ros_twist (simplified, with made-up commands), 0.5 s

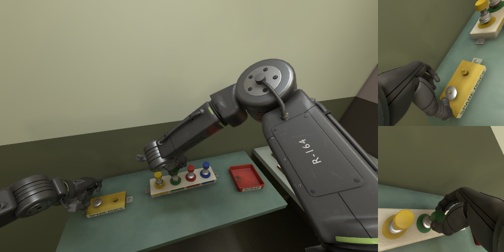R 519 -71 849, 0 0 -100, 79 -61 0, 22, tips 13 21 104, 19 55 105, 6 56 105, -8 34 51, -18 33 46. L 504 219 817, 0 0 -100, -92 40 0, 23, tips 13 -14 90, 14 -64 92, 5 -37 62, -8 -34 55, -18 -33 50. Base. Camera 138 -21 1317, 80 -22 -56, -27 -96 0

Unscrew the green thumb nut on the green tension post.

right_twist: {linear: {x: -0.001, y: -0.003, z: -0.001}, angular: {x: 0.00, y: 0.02, z: 1.99}}
right_gripper: {position: 0.006}
right_thumb: {thumb_x: -0.002, thumb_y: 0.005, thumb_z: -0.001}
right_index: {index_x: 0.001, index_y: -0.004, index_z: -0.002}
right_middle: {middle_x: -0.002, middle_y: -0.004, middle_z: -0.001}
right_ring: {ring_x: 0.000, ring_y: 0.002, ring_z: -0.005}
right_little: {little_x: -0.001, little_y: 0.003, little_z: -0.004}
left_twist: {linear: {x: 0.000, y: -0.001, z: 0.000}, angular: {x: 0.00, y: 0.00, z: 0.00}}
left_gripper: {position: 0.024}
left_thumb: {thumb_x: 0.000, thumb_y: 0.000, thumb_z: 0.000}
left_index: {index_x: 0.000, index_y: 0.000, index_z: 0.000}
left_middle: {middle_x: 0.000, middle_y: 0.000, middle_z: 0.000}
left_ring: {ring_x: 0.000, ring_y: 0.000, ring_z: 0.000}
left_little: {little_x: 0.000, little_y: 0.000, little_z: 0.000}
cmd_vel: {linear: {x: 0.000, y: 0.000}, angular: {z: 0.000}}
